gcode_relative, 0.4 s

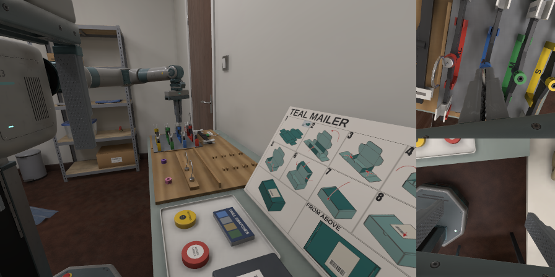R 456 -392 277, 0 0 -100, 0 -100 0, 128. L 504 520 132, 0 0 -100, -81 -59 0, 3. Base. Camera 612 -589 352, 5 96 -29, 100 -6 -3

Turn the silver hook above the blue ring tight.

T2 G91 G1 X0.0 Y0.0 Z0.0 A0.0 B0.0 C-27.5 S0.4
